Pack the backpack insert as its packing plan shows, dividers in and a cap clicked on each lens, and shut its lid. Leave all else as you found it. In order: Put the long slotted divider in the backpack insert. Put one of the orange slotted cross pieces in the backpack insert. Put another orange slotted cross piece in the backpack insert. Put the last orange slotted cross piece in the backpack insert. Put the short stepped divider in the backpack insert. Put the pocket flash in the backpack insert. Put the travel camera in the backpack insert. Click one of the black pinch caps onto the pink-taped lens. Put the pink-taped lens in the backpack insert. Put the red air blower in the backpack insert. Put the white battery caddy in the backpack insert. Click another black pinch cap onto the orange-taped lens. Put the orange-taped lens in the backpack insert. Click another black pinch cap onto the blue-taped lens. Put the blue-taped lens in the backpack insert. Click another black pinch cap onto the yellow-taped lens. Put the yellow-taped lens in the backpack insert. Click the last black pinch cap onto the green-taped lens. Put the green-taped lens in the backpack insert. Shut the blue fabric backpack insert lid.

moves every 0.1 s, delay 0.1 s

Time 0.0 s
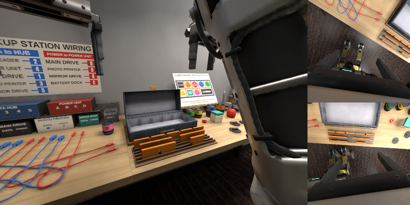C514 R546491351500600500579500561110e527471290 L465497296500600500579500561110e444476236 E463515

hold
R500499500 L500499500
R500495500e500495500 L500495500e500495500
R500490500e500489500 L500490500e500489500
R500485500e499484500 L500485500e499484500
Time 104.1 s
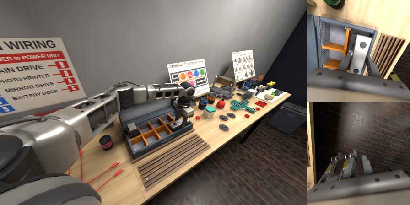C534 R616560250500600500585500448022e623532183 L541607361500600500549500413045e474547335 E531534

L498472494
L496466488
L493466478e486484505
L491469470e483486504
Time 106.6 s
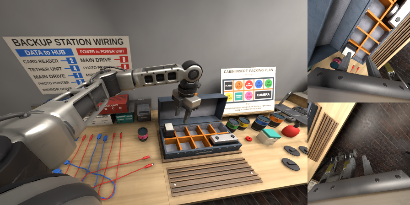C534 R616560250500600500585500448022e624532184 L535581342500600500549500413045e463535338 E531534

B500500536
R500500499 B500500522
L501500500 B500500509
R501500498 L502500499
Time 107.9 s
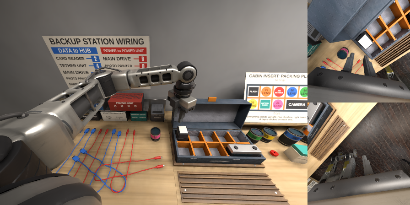C534 R616560250500600500585500448022e623532183 L529582342500600500555500417028e459536338 E531534

L450505500500483500500
L448506500499482500500
L448506500499482500500
L448506500500482501500
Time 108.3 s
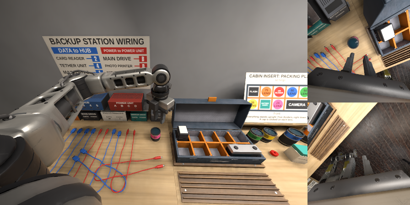C534 R616560250500600500585500448022e623532183 L504585342501600500577500437028e432538334 E531534

L447506500500482501500
L447506500500482500500
L447506500499482500500
L447506500499482501500
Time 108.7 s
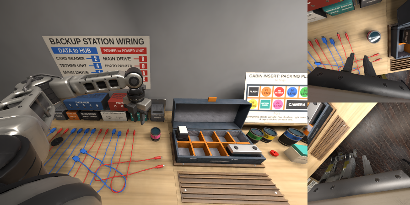C534 R616560250500600500585500448022e623532183 L483587342500600500590500457028e416538326 E531534

L448505500500483501500
L448506500500483500500
L448506500500482500500
L447506500500482501500
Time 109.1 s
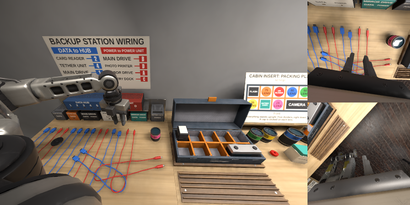C534 R616560250500600500585500448022e623532183 L457590342500600500599500486028e395532305 E531534

L447506500500482500500e477492460
L447506500500482500500e482493461
L448505500500482500500
L448506500500482501500
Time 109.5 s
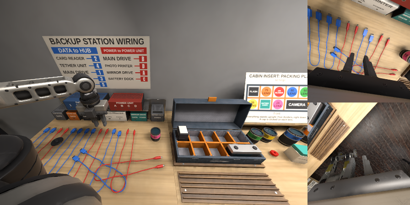C534 R616560250500600500585500448022e623532183 L437592342500600500599500511028e388530292 E531534

L448506501500482501500
L447506500500482500500
L447506500500482500500e496499479
L447505500500482500500
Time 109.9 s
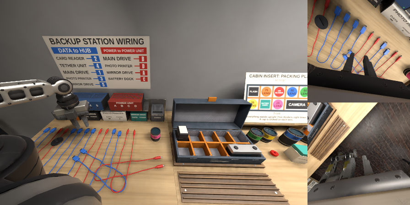C534 R616560250500600500585500448022e623532183 L413595342500600500593500538028e385526279 E531534

L448505500500482500500
L448506500500483501500
L447506501500483501500
L448507500500482501500
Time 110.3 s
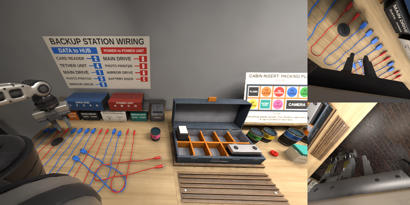C534 R616560250500600500585500448022e623532183 L390597342500600500579500561028e384525272 E531534

L455508500500483500500
L464510500500486500500
L476514501500491501500
L485518501500496501500e500509506
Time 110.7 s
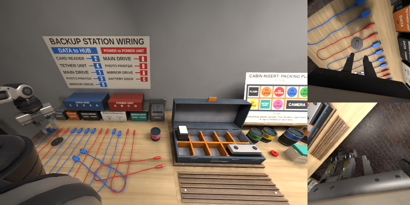C534 R616560250500600500585500448022e623532183 L371602342500600499562500578028e384526274 E531534

L492519500e500509505
L496517500e501503504
L498510500e501500502
hold
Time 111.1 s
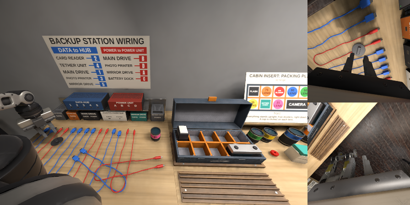C534 R616559250500600500585500448022e623532183 L369608342500600499561501579028e384528276 E531534

hold
hold
L501500500
hold
hold
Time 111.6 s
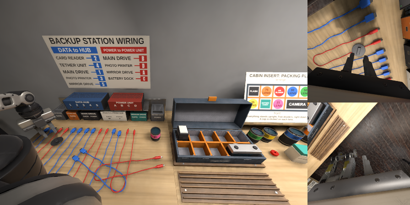C534 R616560250500600500585500448022e623532183 L369609342500600499561501579028e384528276 E531534

hold
L500511499500499500500
L501522499
L501525500
L500522500
